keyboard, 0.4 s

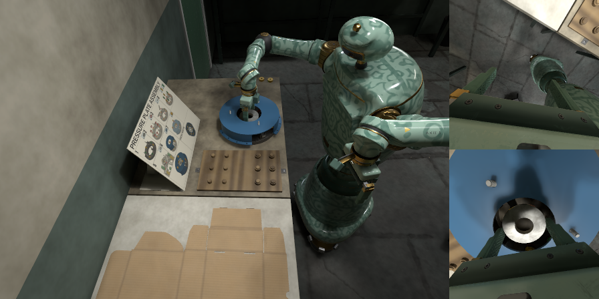R 43 859 962, 0 100 -1, 36 0 93, 86. L 315 705 456, 0 100 0, -14 0 99, 110. Base. Camera 925, -6 75 66, 100 8 0

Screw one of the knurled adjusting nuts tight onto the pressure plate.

R> d4 r38 w10 x40
